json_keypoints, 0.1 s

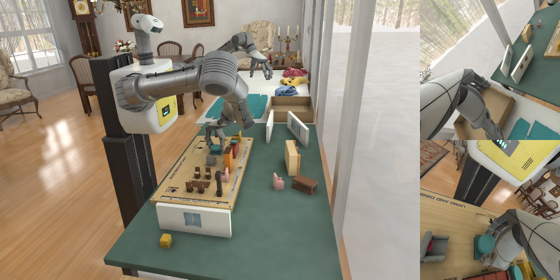R 339 -22 49, 0 1 -100, -87 50 0, 42, tips 14 20 134, 26 78 135, 7 79 135, -11 47 60. L 473 541 235, 0 0 -100, -87 50 0, 104, tips 9 10 133, 25 -112 135, 7 -113 135, -11 -113 131. Base. Camera 645 -1125 596, -26 87 -41, 96 25 -8
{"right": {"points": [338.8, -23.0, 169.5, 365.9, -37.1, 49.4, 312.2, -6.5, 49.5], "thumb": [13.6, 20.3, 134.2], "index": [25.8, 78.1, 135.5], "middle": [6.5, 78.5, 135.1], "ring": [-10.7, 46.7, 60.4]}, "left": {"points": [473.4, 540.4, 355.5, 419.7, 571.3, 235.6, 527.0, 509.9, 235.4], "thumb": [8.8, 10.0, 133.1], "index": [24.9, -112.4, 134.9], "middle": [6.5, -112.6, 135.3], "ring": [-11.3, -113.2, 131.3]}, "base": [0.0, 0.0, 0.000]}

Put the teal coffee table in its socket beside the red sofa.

{"right": {"points": [338.7, -22.0, 163.8, 359.4, -32.5, 43.8, 318.6, -9.3, 43.9], "thumb": [14.6, 50.3, 126.2], "index": [23.9, 62.9, 132.4], "middle": [6.0, 64.5, 131.0], "ring": [-10.7, 46.8, 60.4]}, "left": {"points": [473.5, 540.4, 355.5, 419.8, 571.3, 235.5, 527.1, 509.9, 235.4], "thumb": [8.8, 9.9, 133.1]}, "base": [0.1, 0.1, 0.000]}
